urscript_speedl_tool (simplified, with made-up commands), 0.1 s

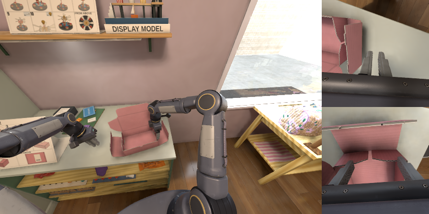R -36 626 468, -2 100 -4, 33 -3 -94, 92. L -385 574 344, 23 97 8, -92 24 -31, 12. Base. Head -18 40. Camera 708, 0 64 77, 100 0 0

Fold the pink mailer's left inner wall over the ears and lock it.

right: speedl(in_tool([0.000, 0.000, 0.000, 0.00, 0.00, 0.00]), a=5)
right: rq_move(42)
left: speedl(in_tool([-0.059, 0.043, 0.257, 0.27, -0.03, 0.02]), a=5)
left: rq_move(227)
set_base([0.000, 0.000, 0.00])
set_head([0.00, 0.00])
